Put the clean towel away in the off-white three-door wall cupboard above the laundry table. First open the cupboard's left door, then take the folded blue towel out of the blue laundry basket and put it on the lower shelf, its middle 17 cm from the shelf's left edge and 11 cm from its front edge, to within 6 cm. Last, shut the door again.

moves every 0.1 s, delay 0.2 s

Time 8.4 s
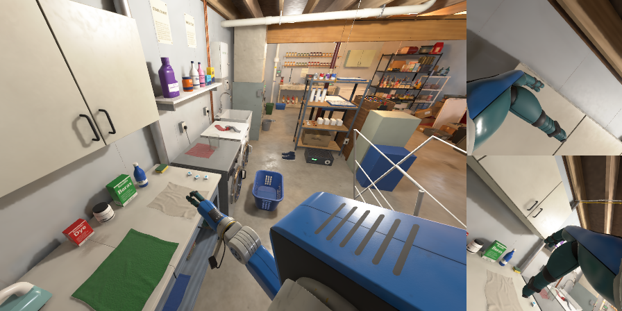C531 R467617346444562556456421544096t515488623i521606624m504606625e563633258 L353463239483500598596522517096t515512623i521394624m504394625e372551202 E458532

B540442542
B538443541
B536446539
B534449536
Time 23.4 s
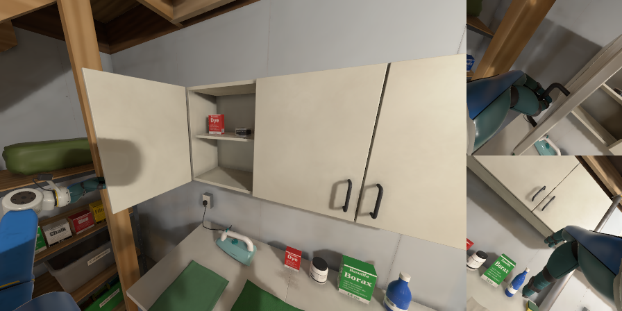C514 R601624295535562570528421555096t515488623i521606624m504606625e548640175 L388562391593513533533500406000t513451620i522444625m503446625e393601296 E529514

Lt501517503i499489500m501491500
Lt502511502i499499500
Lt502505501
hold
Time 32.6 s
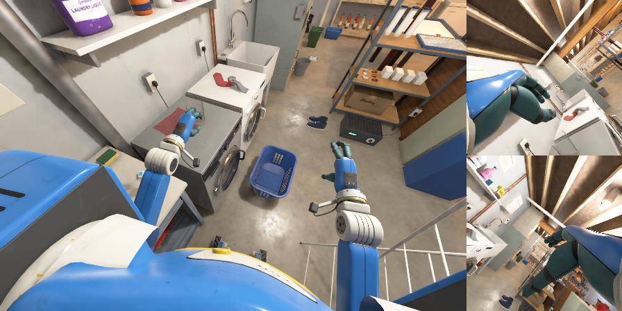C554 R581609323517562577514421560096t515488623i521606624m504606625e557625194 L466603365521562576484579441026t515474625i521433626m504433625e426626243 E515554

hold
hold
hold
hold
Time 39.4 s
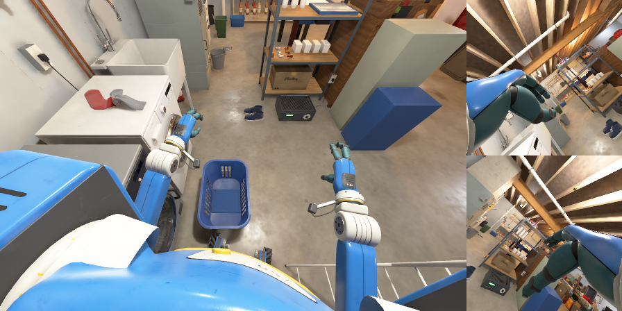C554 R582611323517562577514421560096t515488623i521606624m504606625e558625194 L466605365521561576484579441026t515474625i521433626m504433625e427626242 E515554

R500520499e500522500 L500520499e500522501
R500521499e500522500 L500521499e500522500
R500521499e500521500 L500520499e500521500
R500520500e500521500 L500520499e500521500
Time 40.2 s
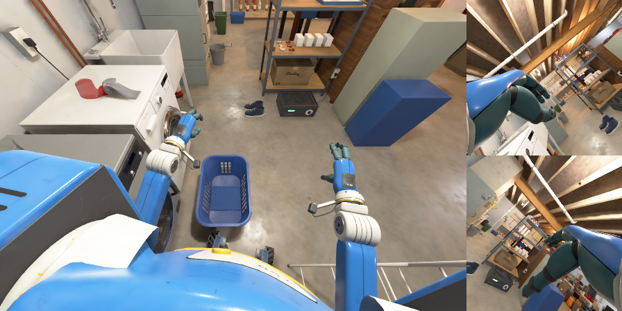C554 R582611323517562577514421560096t515488623i521606624m504606625e558624194 L466605365521561576484579441026t515474625i521433626m504433625e427625242 E515554

R500519499e500522500 L500519499e500521500
R500521499e500521500 L500520499e500521500
R500520499e500521500 L499520499e500521500
R499520499e500521500 L499520499e500521500
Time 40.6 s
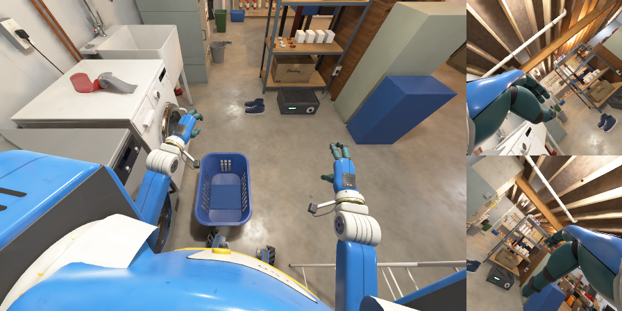C554 R582610323517562577514421560096t515488623i521606624m504606625e558624194 L466605365521561576484579441026t515474625i521433626m504433625e427625242 E515554

R499519499e500521500 L500519499e500521500
R500520499e500521500 L500519499e500521501
R500519500e501522501 L500518499e500522501
R500516500e501523502 L500516499e500522503
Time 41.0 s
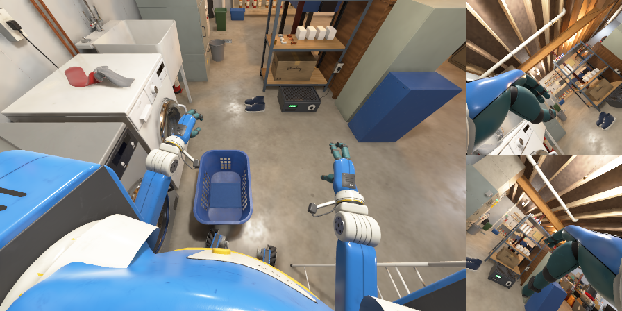C554 R582611323517562577514421560096t515488623i521606624m504606625e558624194 L466605365521561576484579441026t515474625i521433626m504433625e427625242 E515554

R500512499e501519502 L500512500e500519503
R500508499e501513501 L500508500e500513502
R500504499e500506500 L500504499e500506500
R500501499 Le500502499
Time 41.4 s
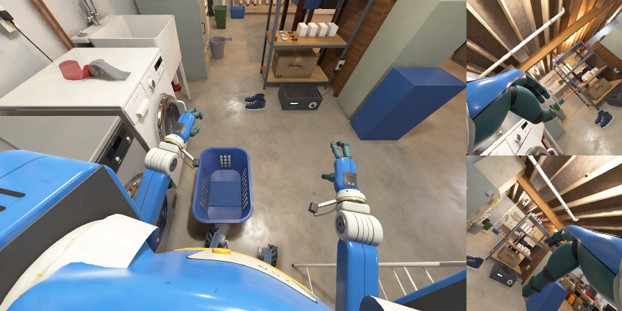C554 R582609323517562577514421560096t515488623i521606624m504606625e558625195 L466603365521561576484579441026t515474625i521433626m504433625e427626243 E515554

hold
hold
L502505501498500500500t500511500i500489500m500489500
L503513503497499501500t500518500i500482500m500483500e498500503
L505524506494499501500m500485500e497500505
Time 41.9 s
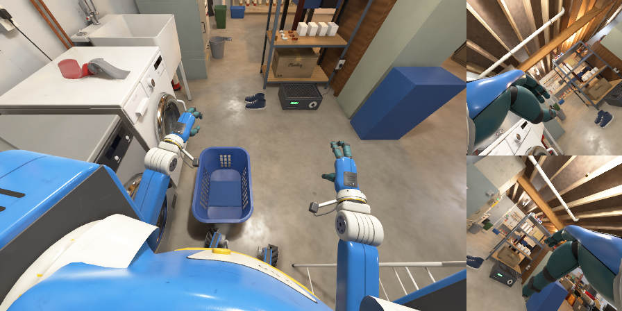C554 R582609323517562577514421560096t515488623i521606624m504606625e558625195 L466603365521562576484579441027t515474625i521432626m504432625e427626243 E515554

L506534510491499502500e503501508
L509545513487498502500e504502513
L510553515485497503500e506502516
L511558516484497503500e502501521
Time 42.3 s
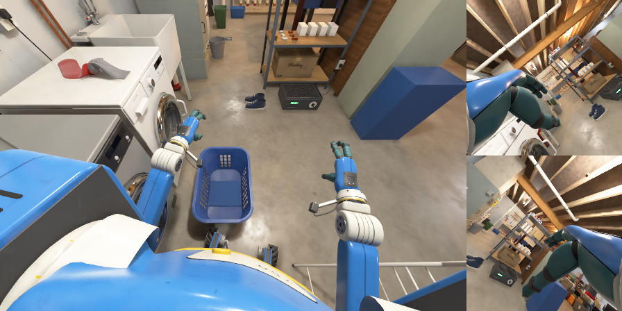C554 R582609323517562577514421560096t515488623i521606624m504606625e558625195 L468615368519569569483572433061t515491625i521415626m504415625e427627247 E515554

L511557516484497503500e504501524
L510558517484497503500e510502525
L511558517484498503500e510501528
L511559517484498503500e508499532
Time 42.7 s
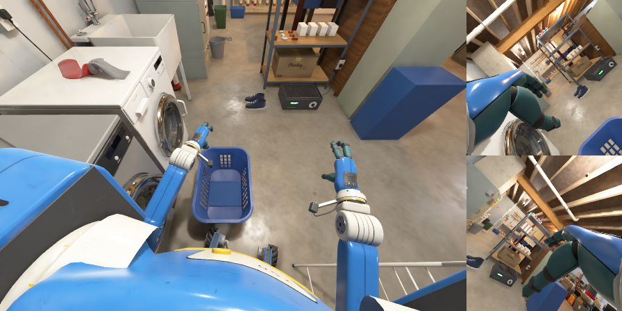C554 R582609323517562577514421560096t515488623i521606624m504606625e558625195 L473640375513584552484554417062t515492625i521415626m504415625e430628256 E515554

L510558517484497503500e511498533
L511558517484497503500e514496537
L512557516484498503500e512492541
L511558517484498503500e517489544
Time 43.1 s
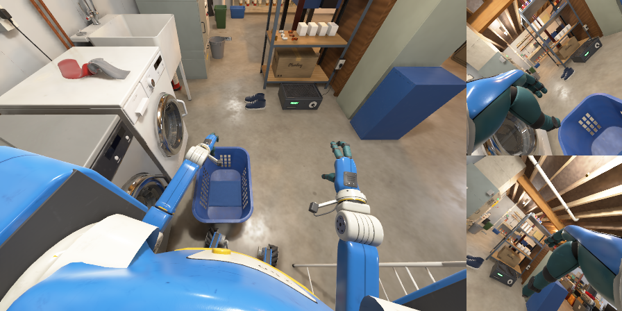C554 R582609323517562577514421560096t515488623i521606624m504606625e558625195 L476663381508593535485536408062t515492625i521415626m504415625e433627266 E515554

L511557517485498503500e521486547
L510551515487498503500e522482548
L506541512489498503500e523480543
R500499499 L503529507492498502500e522483532
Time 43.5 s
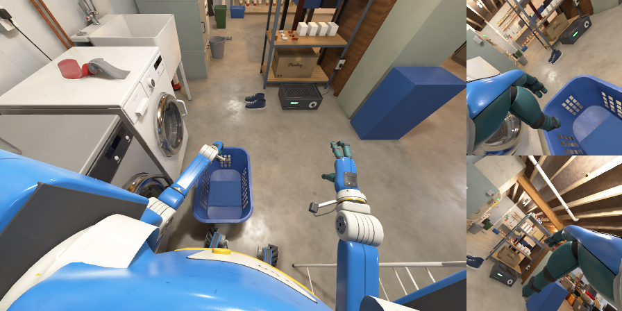C554 R582609323517562577514421560096t515488623i521606624m504606625e558625195 L481688387503599513487513402062t515492625i521415626m504415625e441623284 E515554

L503517503495499501500e517488520
L501507501e509494511
Le503498504
hold
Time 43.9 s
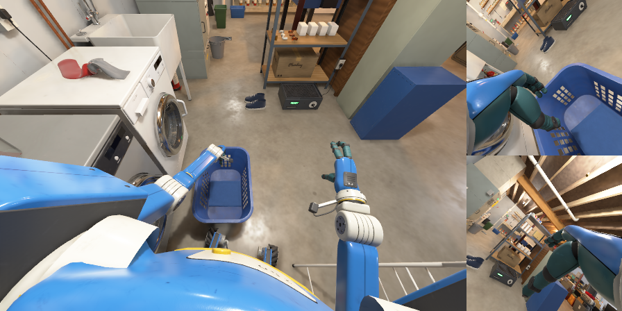C554 R582609323517562577514421560096t515488623i521606624m504606625e558625194 L483701390500600501489501401062t515492625i521415626m504415625e449616298 E515554

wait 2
L500499500
L500500500
hold
L500499500
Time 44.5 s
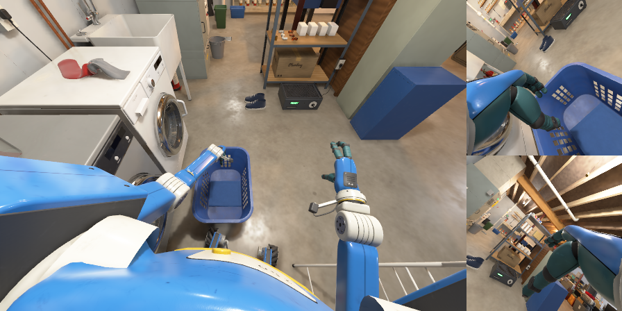C554 R582609323517562577514421560096t515488623i521606624m504606625e558625194 L483702391500600500489500401062t515492625i521415626m504415625e450616299 E515554

hold
hold
hold
R500500499 L500500500
R500503499e500506501 L500503500e500505501
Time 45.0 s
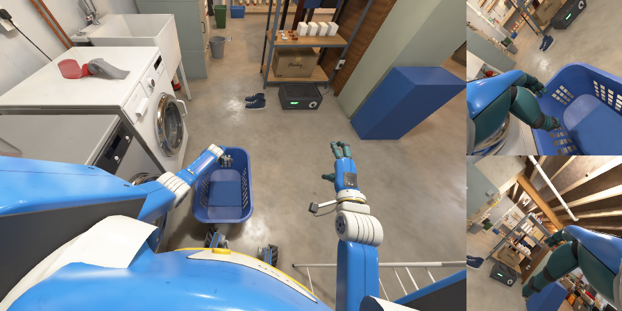C554 R582609323517562577514421560096t515488623i521606624m504606625e558625194 L483702391500600500489500401062t515492625i521415626m504415625e450615299 E515554

R500507499e500510501 L500506499e500510500
R500511500e501514501 L499510499e499514499
R499513500e501516501 L500513500e500515501
R499517499e500519501 L500517500e501518501
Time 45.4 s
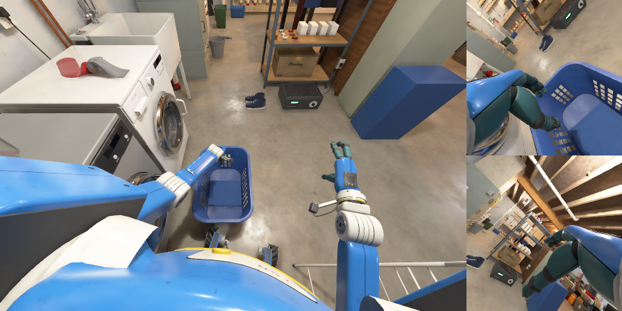C554 R582609323517562577514421560096t515488623i521606624m504606625e558625194 L483702391500600500489500401062t515492625i521415626m504415625e450615299 E515554

R500519499e500521500 L500519500e501520501
R500523499e500522500 L500522499e502520502
R500526499e499521499 L500525499e504519504
R500524499e499521499 L500524500e504519503
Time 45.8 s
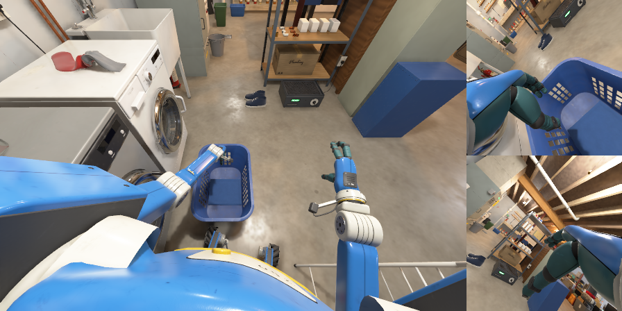C554 R582609323517562577514421560096t515488623i521606624m504606625e558624194 L483702391500600500489500401062t515492625i521415626m504415625e450614299 E515554

R500522499e500522500 L500522500e503520502
R500520500e501522501 L500520499e500522500
R499520500e501522501 L500519499e500522500
R499520499e500522501 L499520499e500521501
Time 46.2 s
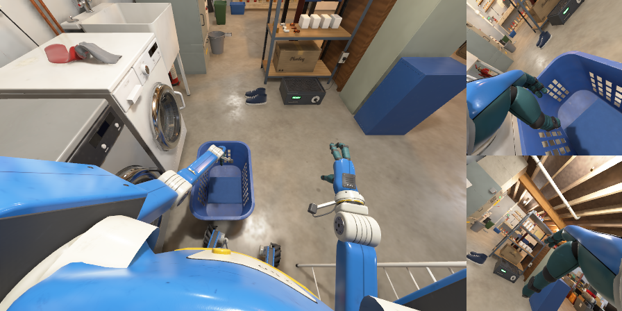C554 R582611323517562577514421560096t515488623i521606624m504606625e557623194 L483704391500600500489500401062t515492625i521415626m504415625e451613300 E515554

R500519499e500522500 L499519500e500521500
R500519499e500522501 L500519500e500521501
R500520499e500522501 L500520499e501521501
R500520499e500521500 L500520499e501521501
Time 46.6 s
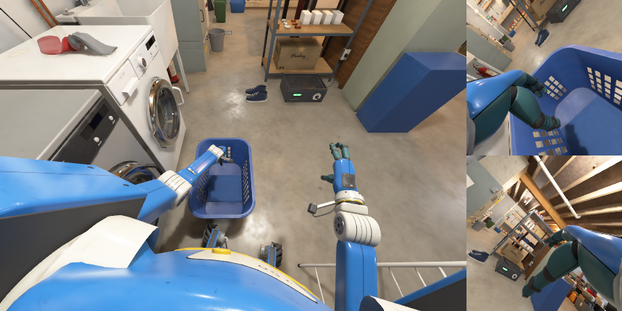C554 R582611323517562577514421560096t515488623i521606624m504606625e557623194 L483704391500600500489500401062t515492625i521415626m504415625e451614300 E515554

R500519499e501522501 L500519499e500521500
R500518500e501522501 L500518500e500521500
R500521500e500522501 L499520500e501520501
R500521499e500521500 L500521500e501520502
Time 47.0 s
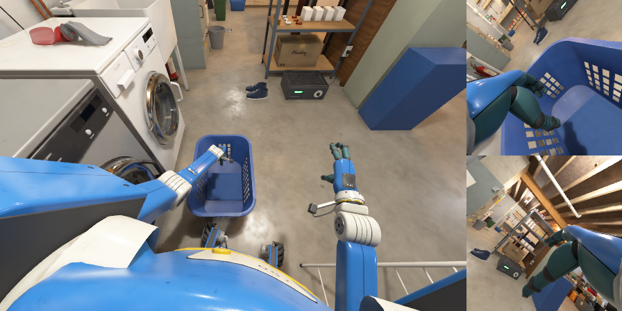C554 R582611323517562577514421560096t515488623i521606624m504606625e557623194 L483704391500600500489500401062t515492625i521415626m504415625e451614300 E515554

R499520499e500522500 L500520500e500521501
R499519499e500522501 L500519500e500522500
R500519500e500522501 L500519499e500522499
R500520500e500522501 L500519499e500522500
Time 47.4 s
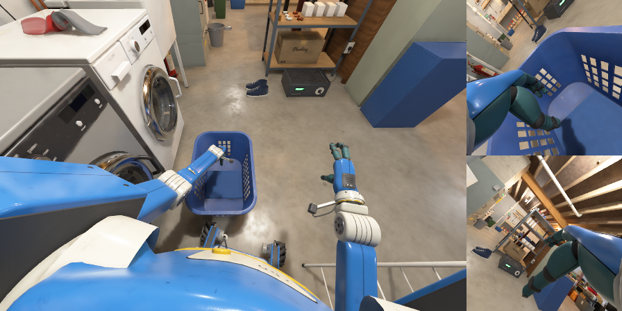C554 R582611323517562577514421560096t515488623i521606624m504606625e557623194 L483704391500600500489500401062t515492625i521415626m504415625e451613300 E515554

R500521499e500521500 L500520499e501521501
R500521499e500521500 L500520500e501520501
R500520499e501521500 L500520500e501521501
R500519500e501522501 L500519500e500521500
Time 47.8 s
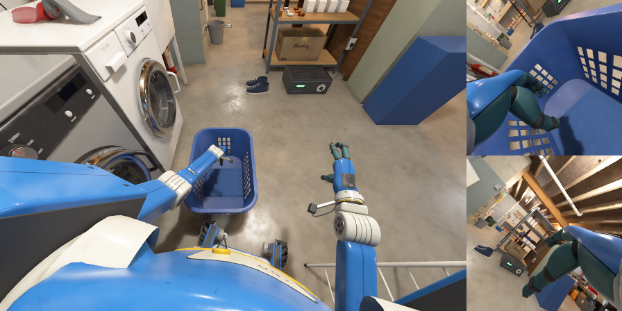C554 R582611323517562577514421560096t515488623i521606624m504606625e557624194 L483704391500600500489500401062t515492625i521415626m504415625e451614300 E515554

R500520500e500522501 L500520499e500521501
R500520499e500522501 L500520500e500521501
R500520499e500522500 L499520500e501521501
R499519499e500522500 L500519500e500521500
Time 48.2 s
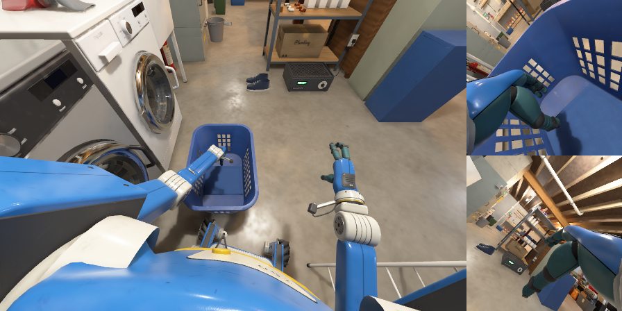C554 R582611323517562577514421560096t515488623i521606624m504606625e558624194 L483704391500600500489500401062t515492625i521415626m504415625e451614300 E515554

R500520500e500522501 L500520499e500522500
R500520500e500522501 L500520500e500522500
R500520500e500522500 L500520500e501522500
R499521499e500522500 L500520500e501521501
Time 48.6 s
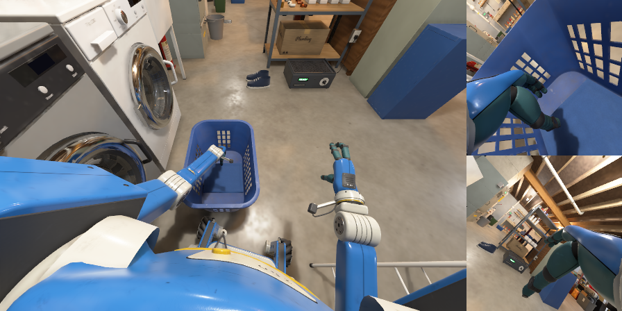C554 R582611323517562577514421560096t515488623i521606624m504606625e557625194 L483704391500600500489500401062t515492625i521415626m504415625e451615300 E515554

R500520499e500521500 L500519499e500521500
R500520499e501521500 L500519500e500520500
R500520500e501522500 L500520500e501521501
R500520500e500522501 L500519500e500522500
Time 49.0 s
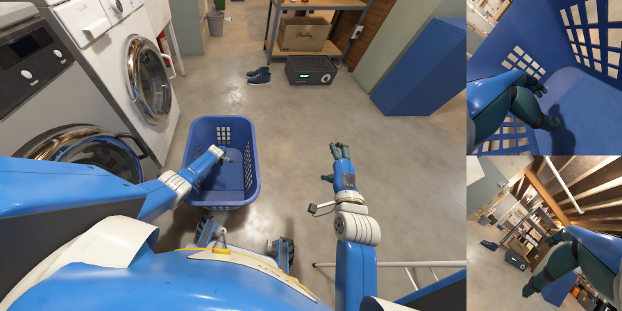C554 R582611323517562577514421560096t515488623i521606624m504606625e557624194 L483704391500600500489500401062t515492625i521415626m504415625e451614300 E515554

R500520500e500522501 L500519499e500522500
R500519499e500521500 L500520499e500521501
R500519499e500521500 L500519500e500521501
R500516499e501522501 L500516500e498522499
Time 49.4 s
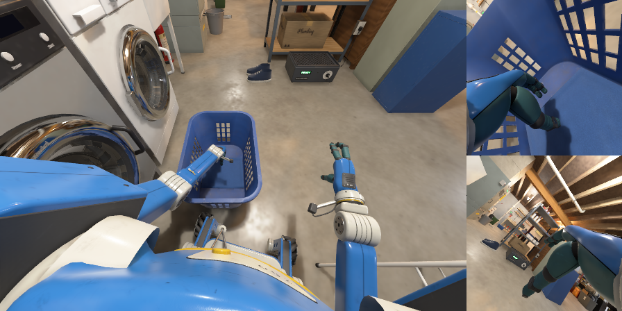C554 R582611323517562577514421560096t515488623i521606624m504606625e558625194 L484704391500600500489500401062t515492625i521415626m504415625e451615300 E515554

R500513500e501521502 L499513500e496523497
R500509500e501516502 L499509500e498516498
R500506500e500509501 L500505500e500509500
R499502499e500503500 L501502500e501503501
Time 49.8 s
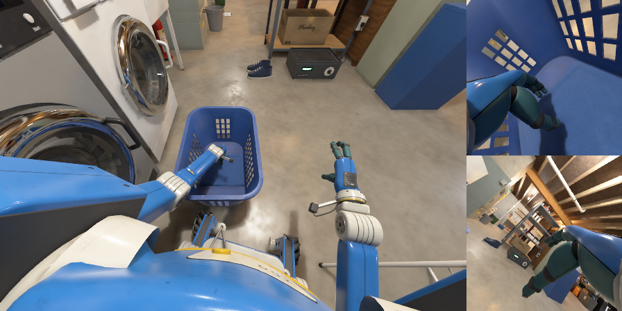C554 R582609323517562577514421560096t515488623i521606624m504606625e558624194 L483702391500600500489500401062t515492625i521415626m504415625e450614299 E515554

hold
hold
R500499500
hold
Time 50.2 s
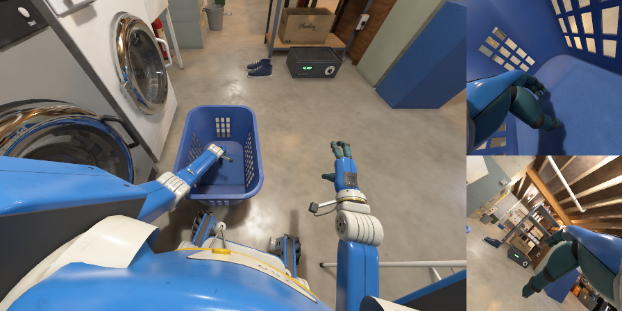C554 R582609323517562577514421560096t515488623i521606624m504606625e558625195 L483702391500600500489500401062t515492625i521415626m504415625e450615299 E515554

hold
L500500500
L500502500
L500503500
L500504499
L500504499
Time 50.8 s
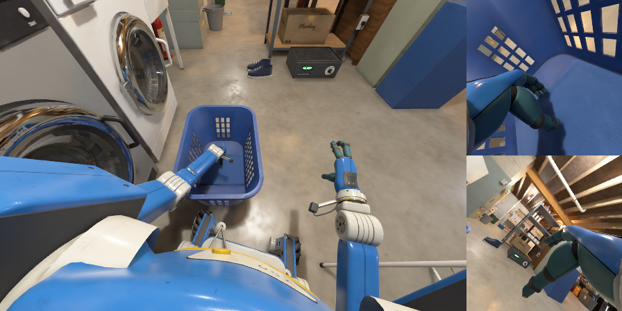C554 R582609323517562577514421560096t515488623i521606624m504606625e558625195 L483703391500600500489500401062t515492625i521415626m504415625e451615300 E515554

L500505500
L500504500
L499504500
L499504500
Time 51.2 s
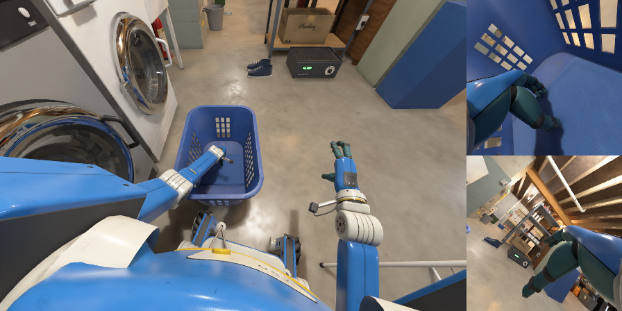C554 R582609323517562577514421560096t515488623i521606624m504606625e558625195 L484705391500600500489500401062t515492625i521415626m504415625e452614301 E515554

L500504500
L500505499
L500499500
L500498499m501498501
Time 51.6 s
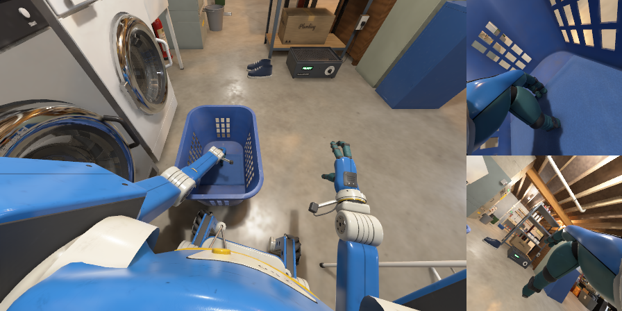C554 R582609323517562577514421560096t515488623i521606624m504606625e558625195 L484707391500600501489501401062t515493625i521416625m504416625e454612303 E515554

Lt501498500
Li500499500
Lt501499499
Li500499500
Lt500497500i500501500m500502500
L499500498t500494500i500505500m500505500
hold
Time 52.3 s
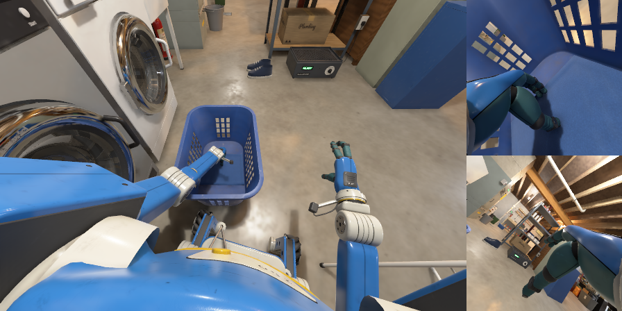C554 R582609323517562577514421560096t515488623i521606624m504606625e558625195 L484706391500600501489501401062t515492624i521415625m505415626e454613303 E515554

L499501499t500495500i500505500m500505500
Lt500496500i500505500m499505500
L500501499t500496500i500505500m499505500
Lt500496500i500505500m500505500
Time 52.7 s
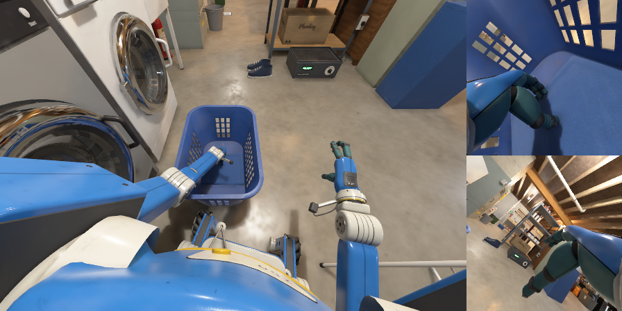C554 R582609323517562577514421560096t515488623i521606624m504606625e558625195 L483707391500600501489501401053t515487624i521419626m505419626e454613302 E515554

Lt500496500i500505500m500505500
L499502498t500496500i500505500m500505500
Lt500500501i500506500m500505500
Lt500501500i500506500m500505500
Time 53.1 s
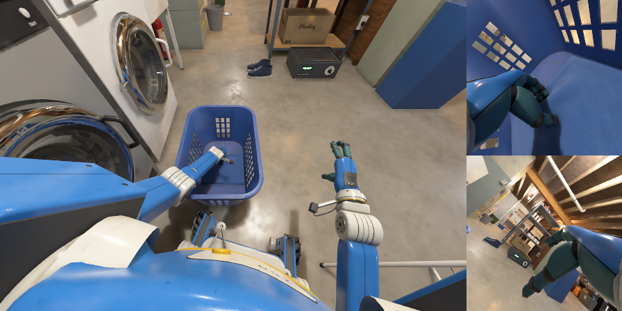C554 R582609323517562577514421560096t515488623i521606624m504606625e558625195 L484707391500600501489501401044t515484624i521425626m504425625e454613303 E515554

Li500506500m500505500
Li500506500m500505500
Li500506500m500505500
Li500506500m500505500
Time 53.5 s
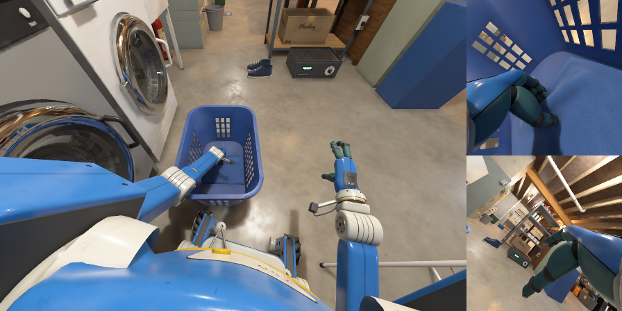C554 R582609323517562577514421560096t515488623i521606624m504606625e558625195 L484707391500600501489501401038t515484624i521431626m504431625e454613303 E515554

Li500506500m500505500
Li500507499m500505500
Li500507499m500505500
Li500506500m500505500
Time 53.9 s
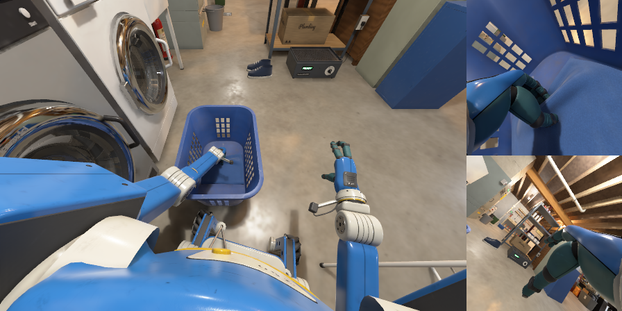C554 R582609323517562577514421560096t515488623i521606624m504606625e558625195 L484707391500600501489501401031t515484624i521438626m504437625e454613303 E515554

Li500504500m500504500
Li500505500m500504500
Li500506499m500504500
Lm500504500
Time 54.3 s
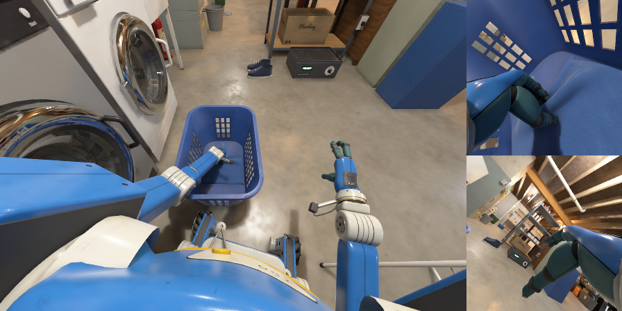C554 R582609323517562577514421560096t515488623i521606624m504606625e558625195 L484707391500600501489501401024t515484624i521445626m504444625e454613303 E515554

Li500505499m500504500
Lm500504500
Lm500504500
Lt500494500i499500500m500500501
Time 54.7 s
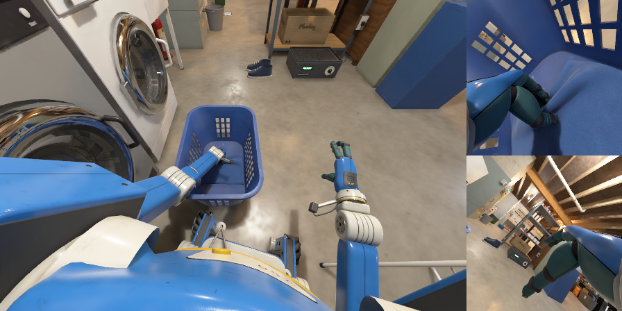C554 R582609323517562577514421560096t515488623i521606624m504606625e558625195 L483707391500600501489501401019t515484624i521451625m504449625e454613303 E515554

Lt501480497i499507497m500503498
Lt502469493i498515493m501507496
Lt503465489i498519490m501510495
L500501499t503468489i497519490
